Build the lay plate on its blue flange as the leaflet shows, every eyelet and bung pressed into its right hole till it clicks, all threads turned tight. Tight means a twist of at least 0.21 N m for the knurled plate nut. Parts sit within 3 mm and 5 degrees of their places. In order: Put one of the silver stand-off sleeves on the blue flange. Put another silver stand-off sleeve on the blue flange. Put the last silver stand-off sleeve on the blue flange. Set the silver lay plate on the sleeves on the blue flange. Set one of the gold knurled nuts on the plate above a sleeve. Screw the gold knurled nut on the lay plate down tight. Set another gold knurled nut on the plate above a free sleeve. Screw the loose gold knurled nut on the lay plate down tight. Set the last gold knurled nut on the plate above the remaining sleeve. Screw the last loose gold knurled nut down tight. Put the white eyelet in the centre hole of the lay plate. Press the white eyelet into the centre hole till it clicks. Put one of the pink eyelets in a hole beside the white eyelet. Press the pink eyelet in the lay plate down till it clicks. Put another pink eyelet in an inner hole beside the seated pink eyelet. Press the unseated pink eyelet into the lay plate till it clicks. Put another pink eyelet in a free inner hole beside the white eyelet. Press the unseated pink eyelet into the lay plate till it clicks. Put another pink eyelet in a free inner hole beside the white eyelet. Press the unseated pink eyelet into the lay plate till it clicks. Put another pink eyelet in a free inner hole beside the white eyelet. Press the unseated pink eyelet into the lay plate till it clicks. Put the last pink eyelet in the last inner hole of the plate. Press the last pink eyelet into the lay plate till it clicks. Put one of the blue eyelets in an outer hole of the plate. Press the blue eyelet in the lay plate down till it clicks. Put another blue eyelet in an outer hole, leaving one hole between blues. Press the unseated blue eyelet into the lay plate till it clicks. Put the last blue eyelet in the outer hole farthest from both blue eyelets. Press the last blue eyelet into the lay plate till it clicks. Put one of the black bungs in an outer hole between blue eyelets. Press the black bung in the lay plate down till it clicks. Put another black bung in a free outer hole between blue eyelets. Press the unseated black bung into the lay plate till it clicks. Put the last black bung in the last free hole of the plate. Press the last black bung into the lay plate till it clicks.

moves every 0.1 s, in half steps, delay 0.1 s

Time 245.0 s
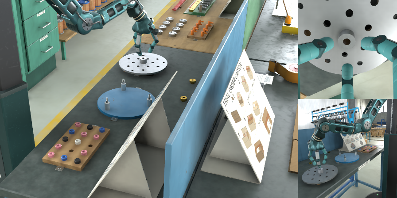C530 R498711726500600500401500488046t500469652i527516652m473516652e436658675

R500540500
R499540502
R499538502
R500532500
R500520500
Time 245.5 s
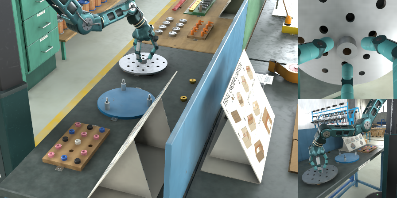C530 R498720726499600500401499488046t500469652i527516652m473516652e436658675

hold
R500500500
hold
Rt500502500i498499500m502499500
Rt500504500i496498500m504497500
hold
Rt500504500i496498500m504497500
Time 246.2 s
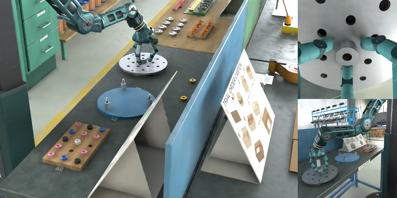C530 R498722726500600500401500488043t500470652i526515652m474515653e436658675

Rt500504500i496498500m504497500
Rt500504500i496498500m504497500
Rt500504500i496498500m504497500
Rt500504500i496498500m505497500
Rt500499500i496498500
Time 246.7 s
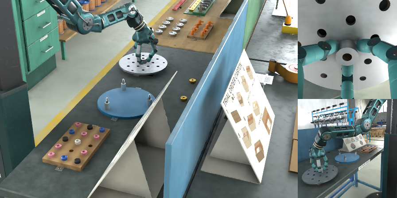C530 R498722726500600500401500488030t500476652i520512652m480511653e436658675

Rt500501500i499500500m502499499
Rt500516493i481489489m520489488
Rt500530483i465480473m536479472
R500496500t500539473i456475457m544474456
R500476500t500535476i458476461m542476461
R500450494501502498500t500529482i463479470m536479470
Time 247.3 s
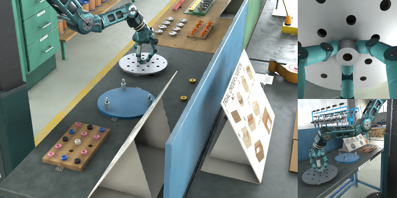C530 R498723726500600500401499488023t500480651i518510652m484509652e436658675

R498422477501506498500t500531481i461477466m538478467
R491410450500512500500t500534477i458476460m541477461
R484426420500516500500t500535476i456475458m542476459
R481454396500516500500
R479480384500516500500
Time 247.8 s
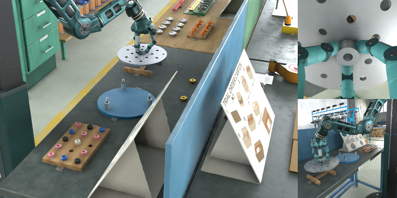C530 R496707718500600500400500495023t500480651i518510652m484509651e433662670

R477488383500516500500m542476459
R477492383498516499500
R477494383497516500500
R479496384499516502500
R478496385500516500500
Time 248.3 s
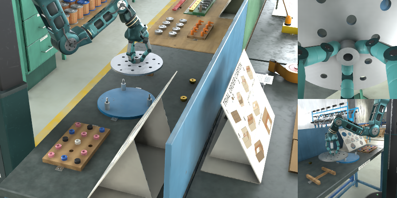C530 R491705691501600500400500508023t500480651i518510652m484509651e423671653

R479496384500516500500
R478496385498516499500
R478498385497512500500i456475458m543477459
R478502391i456475458m543477459
R484508412500502500500i456475458m543477459
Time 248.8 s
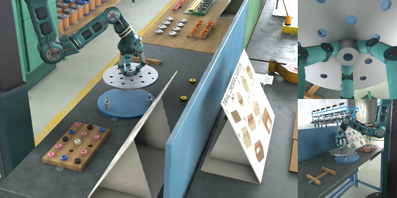C530 R485705658500600500403500522023t500480651i518510652m484509651e411674641

R487512439i456476458m543477459
R494506471m543477459
R498500490m543477459
Rm543477459
Ri456476457m543478459
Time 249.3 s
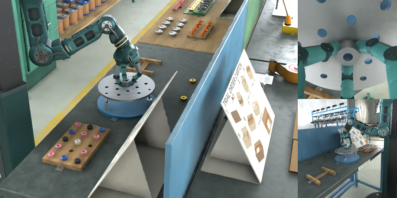C530 R483708644500600501403500523023t500480651i518510652m484509651e405675638

R499496502i456476457m543478459
R500502503497500503500i456476457m543478459
R499510504496498505500i456476457m543478459
Ri456476457m543478459
R499500502i456476457m543478459
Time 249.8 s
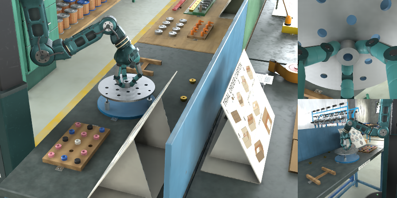C530 R483710644498600499403498523023t500480651i518510652m484509651e406675638

Ri456476457m543478459
Ri456476457m543478459
Ri456476457m543478459
Ri456476457m543478459
R500498500i456476457m543478459
R500504500503500500500i456476457m543478459
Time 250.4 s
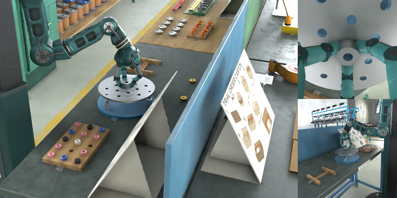C530 R483710645498600499403498522023t500480651i518510652m484509651e405675638

R498508499i456476457m544479459
R498510499i456476457m544479459
R498506499i456476457m544479459
Ri456476457m544479459
Ri456476457m544479459
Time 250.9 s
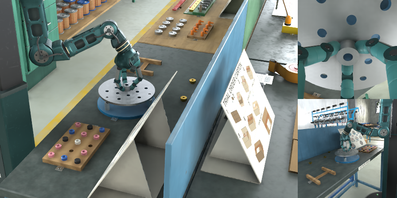C530 R483714645498600500403498522023t500480651i518510652m484509651e404675638

R500494500i455476457m544479459
Ri455476456m544479459
R500498500i455476456m544479459
R500506500i455476456m544479459
R498512499i455476456m544479459
R498512499i455476456m544479459
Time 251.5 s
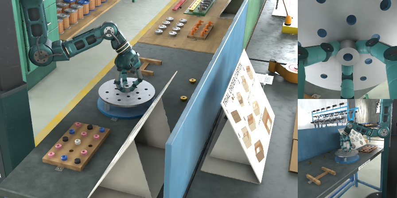C530 R483715645498600500403498522023t500480651i518510652m484509651e404675638

R497508500i455476456m544479459
Ri455476456m544479459
Ri455476456m544479460
Ri455476456m544479460
R500496500i455476456m544479460
R500500500t500519490i472486482m526488483
Rt500499500i499500500m501500500
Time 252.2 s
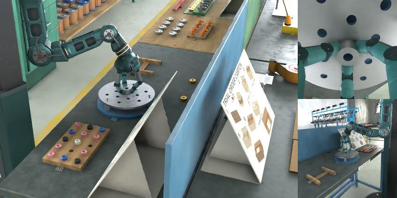C530 R483717645498600500403498522023t500480651i518510652m484509651e403675638

Ri501500500m499500500
Rt500499500i501501500m499500500
R498492499t500499500i501501500m499500500
R498472499t500498500i501501500m499501500
R510450501t500494500i505503500m493504500
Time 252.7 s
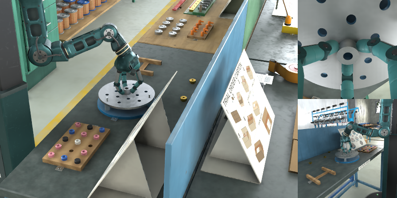C530 R483716644498600500403498522029t500477651i520512652m481511652e404675638

R529436504t500493501m492504500
R557442507t500496501m494503500
R587464512500500500500
R604484514
R612494515
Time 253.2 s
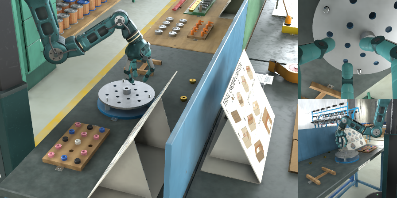C530 R493704646498600500403498522042t500471652i525514652m474515652e418673640

R610498513500500497500
R610500513
R607508514t500499500
R607520514
R597540513500500497500
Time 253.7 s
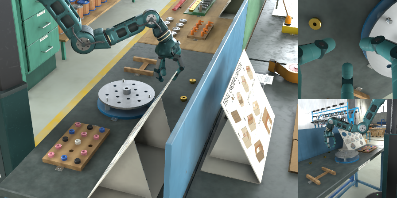C530 R525704650498600500403498522042t500471652i525515652m474515652e443664644

R583560511
R557570507
R530564505
R509546502501500496500
R499522502
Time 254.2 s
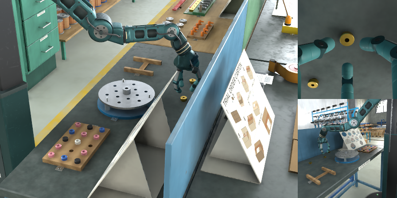C530 R541719652499600500403499523043t500470652i525515652m474515652e459653646

hold
hold
hold
R502518501
R500536500
